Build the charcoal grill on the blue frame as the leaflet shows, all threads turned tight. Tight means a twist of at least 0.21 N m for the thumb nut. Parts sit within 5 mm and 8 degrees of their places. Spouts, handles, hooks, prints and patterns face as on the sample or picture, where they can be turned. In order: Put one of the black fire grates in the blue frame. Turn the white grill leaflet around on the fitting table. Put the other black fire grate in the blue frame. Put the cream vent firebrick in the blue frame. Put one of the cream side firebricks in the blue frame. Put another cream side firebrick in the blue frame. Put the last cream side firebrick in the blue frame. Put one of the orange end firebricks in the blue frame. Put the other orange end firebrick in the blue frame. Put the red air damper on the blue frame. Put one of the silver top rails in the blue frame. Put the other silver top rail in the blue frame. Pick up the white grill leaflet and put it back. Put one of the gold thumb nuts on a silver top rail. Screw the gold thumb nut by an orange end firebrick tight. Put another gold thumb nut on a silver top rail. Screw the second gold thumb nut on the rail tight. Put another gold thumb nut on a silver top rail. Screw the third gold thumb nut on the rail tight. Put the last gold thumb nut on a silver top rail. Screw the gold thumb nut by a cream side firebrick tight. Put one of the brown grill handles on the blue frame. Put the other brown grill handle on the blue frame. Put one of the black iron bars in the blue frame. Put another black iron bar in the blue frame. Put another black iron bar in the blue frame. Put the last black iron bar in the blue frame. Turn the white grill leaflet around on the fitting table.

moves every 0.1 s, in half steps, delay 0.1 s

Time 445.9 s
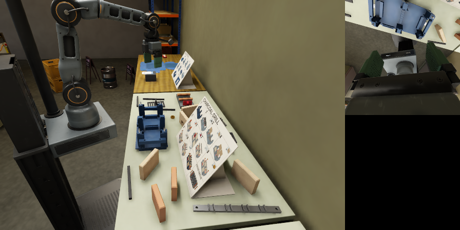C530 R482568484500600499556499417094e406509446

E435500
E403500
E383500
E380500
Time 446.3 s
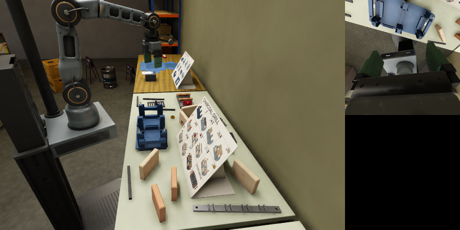C530 R482568484500600499556499417094e406509446

E396500
E427500
hold
hold
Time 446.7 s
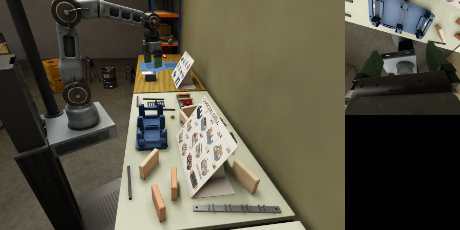C530 R482568484500600499556499417094e406509446

hold
hold
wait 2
R500500502500500500460
R499498510500496500460
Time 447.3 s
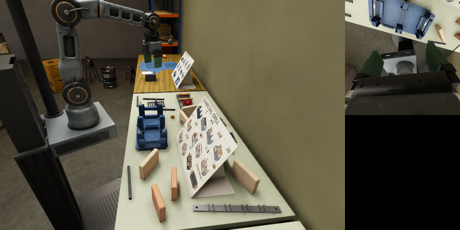C530 R482568484500600499556499417094e406509446

R498500522500492500460
R499512534500488500500
R500528546500484500460
R498546560500478500460
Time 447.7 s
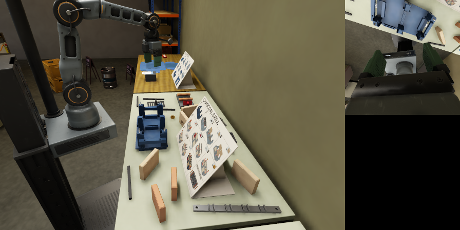C530 R482569488500600499560499420077e407509448

R495560570500472500468
R495570576500470500500
R495574578502472500500
R497576580502472500500
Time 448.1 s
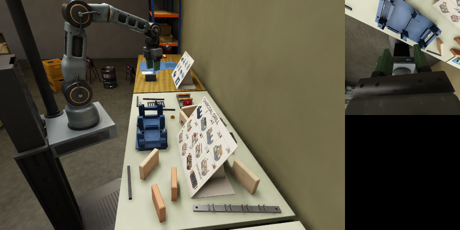C530 R481581502500600498574499433041e414511454

R497576578500472500500
R497576578500472500500
R497576576502472500500
R495578576502470500500
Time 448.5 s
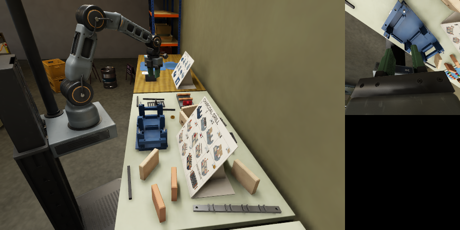C530 R480596517500600498585499447036e422516465

R497578576502472500500
R497578576500472500500
R497578576500472500500
R497578576502472500500
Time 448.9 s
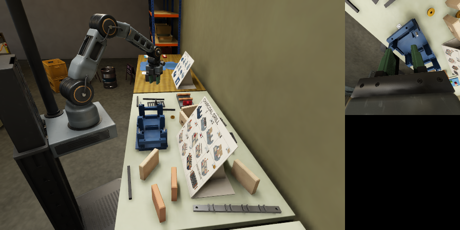C530 R479614535500600499595500469036e429525479

R497578576502472500500
R497580574502472500500
R497580574502474498500
R497582574502474498500
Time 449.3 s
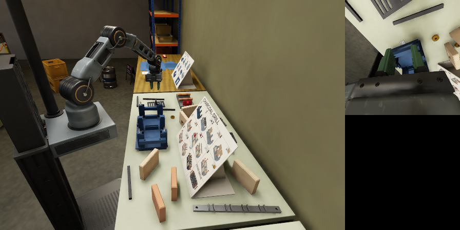C530 R478631551500600499599500489036e434538492

R499580572502474500500
R500574564500476500500
R499566554500480500500
R498552540502486500500
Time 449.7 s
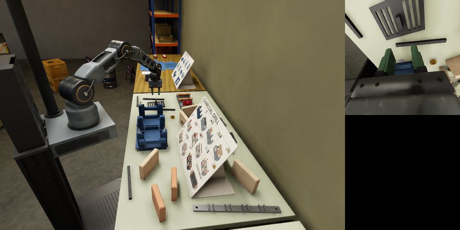C530 R477648566500600499600500508036e437557504

R501538528502490500500
R502526516
R501518510
R500510504500498498500
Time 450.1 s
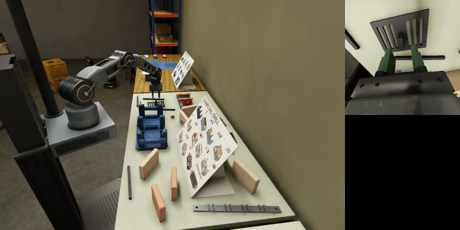C530 R477657572500600499599500516036e437569508

hold
hold
hold
hold
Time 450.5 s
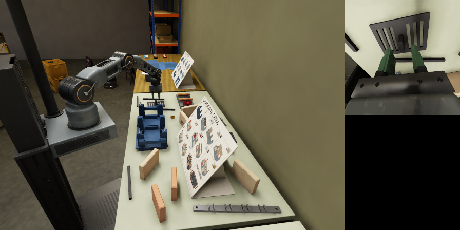C530 R477659573501600499599500517036e437570508

R500514502502502500500
R498530504
R498542502
R498544502
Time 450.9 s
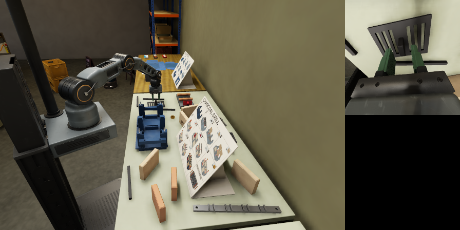C530 R477663573500600500599500516036e437572509

R500538500
R500526500
R500512500
hold
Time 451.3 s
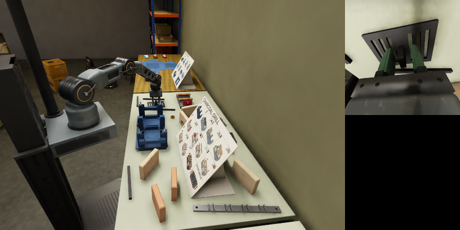C530 R476670574500600500599500516036e438578510

hold
R500498500500500502464
hold
R500500500500500500500
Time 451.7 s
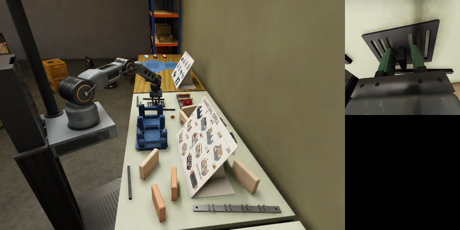C530 R476670573500600500599500516036e438579510

hold
R500500500
hold
hold
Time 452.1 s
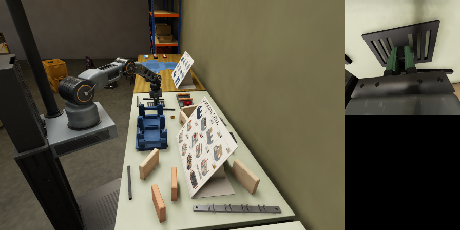C530 R476670574500600500599500516012e438579510

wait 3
R500484498
R500464498
R502432496500504500500
R501408488500508500500
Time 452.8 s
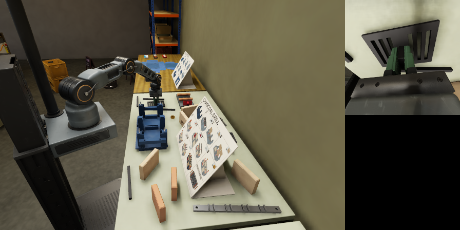C530 R476667573500600500599500516012e438576509

R500396478500514500500
R499398466500520500500
R498408452500530500500
R499420442500536500500
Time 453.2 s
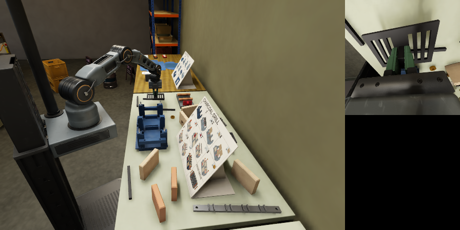C530 R476651570500600500600500508012e436558505

R500436438500538500500
R500448438500540500500
R498460436498540500500
R498468436498540500500
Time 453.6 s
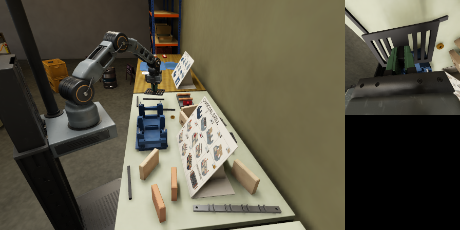C530 R476634557500600500598500479012e434542495

R498474436500540500500
R500478436500540500500
R500482436500540500500
R500486438500540500500
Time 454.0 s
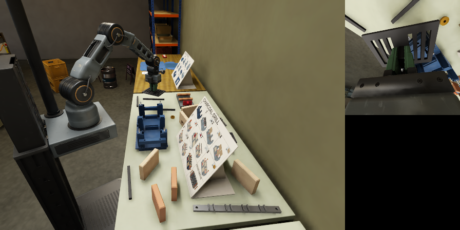C530 R476629543500600500587500451012e432532487

R498488438500540500500
R498490436498538502500
R498490438500538502500
R498494438500540500500
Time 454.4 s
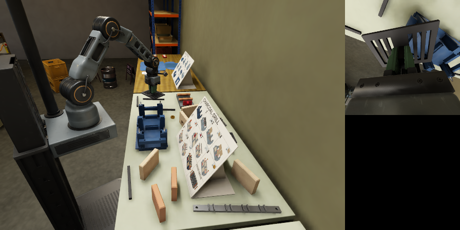C530 R476627530500600500569500428012e430525479

R498496436500540500500
R498500436498538500500
R500504438498538500500
R498510440500538500500
